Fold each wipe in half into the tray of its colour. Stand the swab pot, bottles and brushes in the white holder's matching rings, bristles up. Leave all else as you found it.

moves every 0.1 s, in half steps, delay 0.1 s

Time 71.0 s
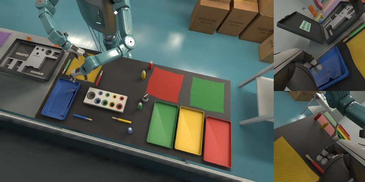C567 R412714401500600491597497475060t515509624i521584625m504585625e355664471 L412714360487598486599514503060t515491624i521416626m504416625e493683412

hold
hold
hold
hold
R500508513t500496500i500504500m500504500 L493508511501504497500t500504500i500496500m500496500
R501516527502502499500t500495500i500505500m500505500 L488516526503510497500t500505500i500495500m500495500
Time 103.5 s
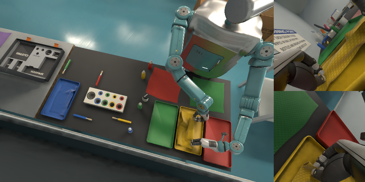C567 R611738301464593495585530457000t517541622i521556624m505553625e563673367 L602738258451587494586547481000t516452621i521440625m504444623e679697315

R514490497499502496500 L513490495
R514490497 L515490495
R516492496499500498500 L516492496501500502500
R516494496499500498500 L516494496
R516498498497500499500 L514500497501500502500
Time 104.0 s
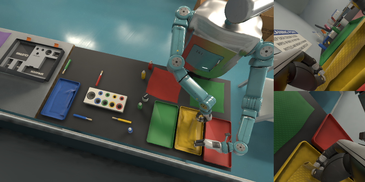C567 R614736300466594494586528457000t517541622i521556624m505553625e565672366 L606736257451587495586548481000t516452621i521440625m504444623e681696314

R516504496497502499500 L513504495501500502500
R516506496497502499500 L515506495501500504500
R516504496498504501500 L515504495501500504500
R514504497498502501500 L512504498
R510504498498502501500 L508502499501500502500
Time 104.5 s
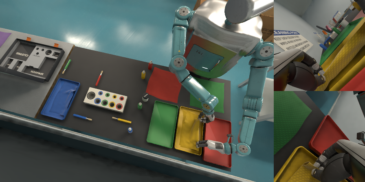C567 R619737299467594493585527454000t517541622i521556624m505553625e568673366 L610737256448586495585550482000t516452621i521440625m504444623e682696314

R506502498 L504502499
R502500499
hold
hold
hold
R496504501 L496504501
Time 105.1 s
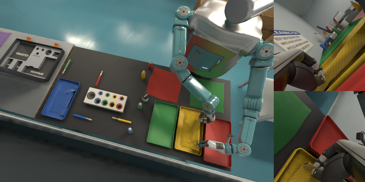C567 R620737299466594493584527454000t517541622i521556624m505553625e570673366 L610737256448585496584551482000t516452621i521440625m504444623e682696314

R492506503 L492506503i499510497
R492506503t499505498i500497499m500499499 L492506503t500499499i499506498m500497501
Rt499493501i500506500m499509500 Lt499513502i500497500m500491502
Rt498484502i500512501m499516500 Lt499522503i500491500m500487502
Rt498482502i500513501m500516500 Lt499523503i500490501
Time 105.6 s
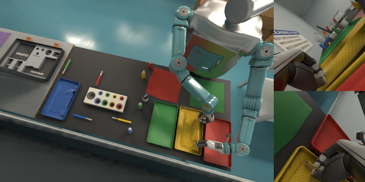C567 R618738299466594493584527454004t516539622i521558624m504557625e568674366 L609738257448585496584551482004t516458622i521440624m504438624e681696314

Rt499488501m500509500 Lt500514502i500493501
Rt500496501 Lt500508500
Lt500508500
hold
Ri500501501 Lt500509501
R501498497 L504504499t499510502
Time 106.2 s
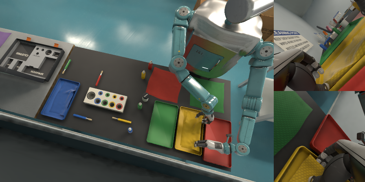C567 R618738299466594493584527454029t515524625i521569625m504569625e568674366 L609738257448585496584551482026t515471623i521431626m504431625e681696314

R504492499 L508498499t499510502
R506484500 L513490500t499511502
R510474503 L518478502
R508466504499498498500t500498500i500501500m500502501 L518464504499500498500t500508500i500497500m500497500
R503456508500498494500t500492500i500507500m500507501 L512452509498500490500t501510499i500492500m500492500e538490494
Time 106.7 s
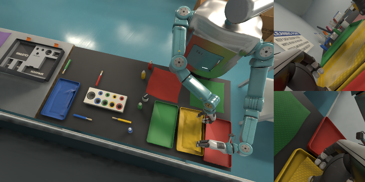C567 R620733300467594492585526454030t515524625i521570626m504570625e568671365 L612733257449586495585550482038t514483625i521430626m504430625e686697315

R495448510500496489500t500487499i500512499m500513500 L500444511496502482500t501509499i500487500m500487500e534478490
R484446514503494484500t500484500i500516500m500516500 L485444516495504474500t501510500i500484500m500484500
R475450518503492480500t500486500i500513500m500513500 L473448520493504470500t500507500i500488500m500487500
R468452518504490475500i500508500e433486516 L469452520495504470500
R466454519504490475500e436480517 L469454520495504470500
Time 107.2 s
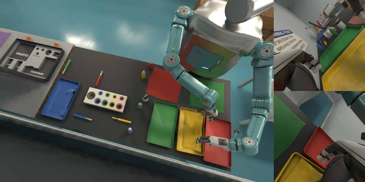C567 R617721303480598492590515459066t515507625i521587626m504587626e558669367 L609721261467594492592531478068t515495625i521412626m504412625e690691312

R469458515503492478500e447488517 L474458516495502474500
R477466513502494482500 L478464515494502479500
R482476509502494487500 L484474510496502482500
R488484507501496491500 L488482507498502488500
R495492504 L493492505500500494500
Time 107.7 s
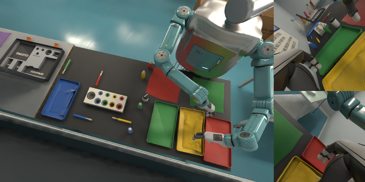C567 R611712306497600493594500465070t515504625i521589626m504589626e545667371 L604712264487598489596510476070t515496624i521411626m504410625e685683307

R498496501
hold
hold
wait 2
B499500500
B493500500
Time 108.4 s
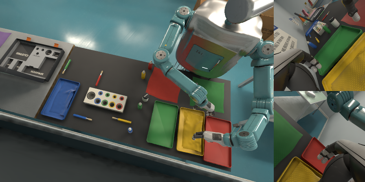C567 R611711307498600493594500465070t515504625i521589626m504589626e544667372 L604711265488599489597509476070t515496624i521411626m504410625e684682306

B481501500
B467503500
R504498505500500500500 B455504500
L503496503 B447505500
B442505500
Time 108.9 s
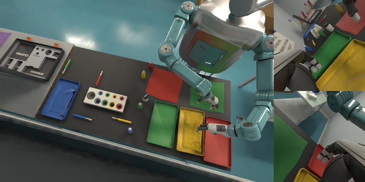C567 R620711320498600493594500465070t515504625i521589626m504589626e552667382 L613711278488599489597509476070t515496624i521411626m504410625e691682317

B440505500
B442505500
B447505500
B456504500
B466503500
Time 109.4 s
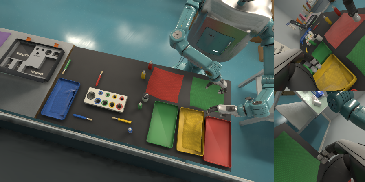C567 R639711346498600493594500465070t515504625i521589626m504589626e571667408 L632711304488599489597509476070t515496624i521411626m504410625e710682343

B479501500
B492500500
hold
hold
hold
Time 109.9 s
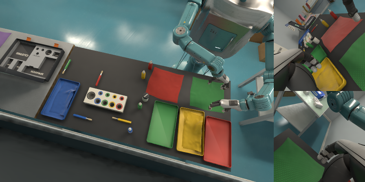C567 R643712351498600493594500465070t515504625i521589626m504589626e577667416 L636712309488599489597509476070t515496624i521411626m504410625e716682351

hold
L500500500
hold
hold
hold
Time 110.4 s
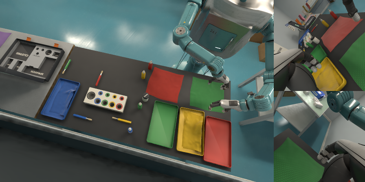C567 R643711352498600493594500465070t515504625i521589626m504589626e577667417 L636711309488599489597509476070t515496624i521411626m504410625e716682351

R503512509502498499500t500499500 L501512508501500497500t500498500m500501500
R508524521502496499500t500504500i500497500m500498500 L502524518503500497500t500492500i500504500m500503500
R514540531504496499500t500501500i500498500 L505540530506500493500t500498500i500500499m500501500
R517548541504494499500t500502500 L506550540507502491500t500492500i500505500m500503500
R519554546506492498500t500509500i500494500m500496499 L508556544509502490500t500502500i500499500m500501500
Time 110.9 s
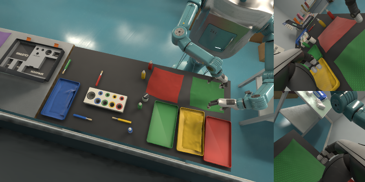C567 R646719358499600495595500468067t515505625i521587626m504587626e575672418 L637719315493599492597505475063t515491624i521413625m504412625e718686353

R519556546506492498500t500501500i500499500m500499500 L507554542510500492500
R518552543506494498500i500501500m500501500 L506552538508500493500m500499500
R516548537504494501500 L506550534506500493500
R512548527503494501500 L503548525504502494500t500501500
R509548518502496499500i500501500e505520507 L502546516505502496500
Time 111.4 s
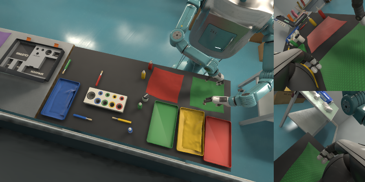C567 R650731368500600499596500474065t515507625i521587626m504587625e575679421 L639731325499600499597501475065t515493624i521413625m504413625e720691356

R503542508 L501542508
R499538504 L501536504
R501532502 L501530502
R500526500 L500526500
R500520500 L500520500
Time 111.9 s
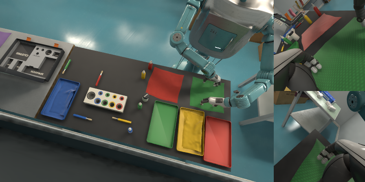C567 R650742370500600500597500475065t515507625i521587626m504587625e577684423 L639742326500600501597500474066t515493624i521413625m504412625e719695358

R500514500 L500514500
R500508500
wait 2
Rt500504500i500496500m500495500 Lt500495500i500505500m500505500
hold
Ri500496500
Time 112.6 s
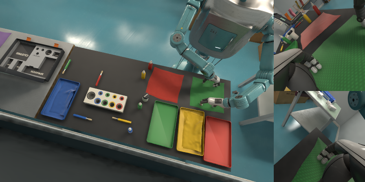C567 R650743370500600499597500475065t515506625i521587626m504586625e577685423 L639743326499600500597501475065t515493624i521413625m504413625e719695359

Ri500496500m500495500 Lt500495500i500505500m500505500
Ri500496500m500495500 Li500505500m500505500
Rt500504500i500495500 Li500505500m500505500
Ri500495500m500495500 Lt500496500i500505500m500505500
Rt500504500i500495500m500495500 Lt500496500i500505500m500505500
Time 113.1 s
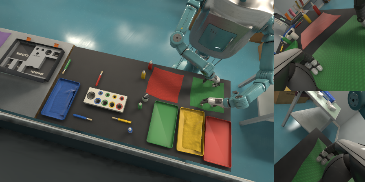C567 R651743370500600499597500475059t515507625i521580626m504583625e577685423 L639743326499600500597501475054t515489624i521420626m504420625e719695359

Rt500504500i500495500m500495500 Lt500496500i500505500m500505500
Rt500499500i500495500m500495500 Lt500495500i500505500m500505500
Rt500499500i500494500m500495500 L502506499499500498500i500506500m500505500
Ri500494500m500495500 Lt500495500m500505500
Ri500493500m500495500 Lt500495500i500506500m500505500
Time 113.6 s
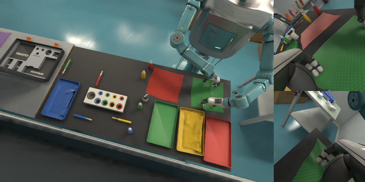C567 R651743370501600499597499475055t515507625i521576626m504577625e577685423 L639743326499600500597501475045t515484625i521424626m504426625e719695359

Ri500497499m500495500 Lt500495500i500502500m500505500
Rm500495500 L504506499t500495500m500505500
Rm500495500 Lt500495500m500506500
Rm500495500 Lt500494500m500506500
Rt500501500m500499500 Lt500494500m500506500
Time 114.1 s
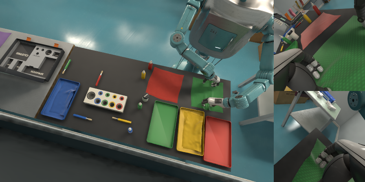C567 R651743370501600499597499475051t515507625i521573625m504573626e577685423 L639743326499600500597501475037t515480625i521423626m504434626e719695359

Rt501508500i500496500m500497499 Lt500493499m500506499
Rt501516499i500492499m500495498 Lt500493499m500506499
Rt501521498i500489498m500492498 Lt500493499m500506499
Rt501521498i500489498m500493499 Lt500495500m500505500
Rt501519497i500491498m500493499 Lm500504500
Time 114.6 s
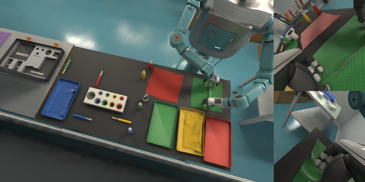C567 R650743370499600500597500475030t515519624i521563623m504566624e577685423 L639743326499600500597501474025t515473624i521424626m504442625e719695359

Rt501516497i500492498m500493499 Lt500496500m500504500
Rt501513497i500493499m500493499 Lt500495500m500505500
Rt501510498i500494499m500494499 Lt500495500m500504500
Rt501507499i500495500m500495500 Lt500494499i500502499m500505500
Rt501506499i500495499m500495500 Lt500493499m500505500
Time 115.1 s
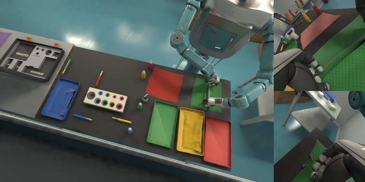C567 R650744370500600500597500475004t516535621i521553622m504556623e577685423 L639743326500600500597500475019t515470625i521424626m504449625e719695359

Rt501507498i499495499m500495500 Lt500498499m500505500
Rt501508498i499494499m500495500 Lt500494498i500503499m500500499
Rt501508498i499494499m500495500 Lt501487496i500508499m500502498
Ri500494499 Lt502480494i500512498m501503497
Rt501510497i500492498m501495499 Li500511498
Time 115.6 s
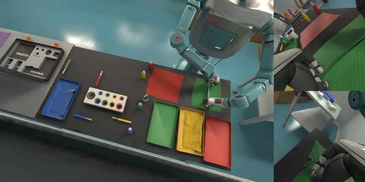C567 R650743370500600500597500475000t516536622i520550623m504550624e577685423 L639743326500600500597500474004t516460622i521430624m504452624e719695359

Rt501511497i500492498m501495499 Lm501504498
Ri499492497 Lt500490496i500505499m500506498
Rt501513496i499491497m500495498
Rt501514496m500495498 Lt499491496
Ri500491497m500495498 Lt499491497i500502500m500506497
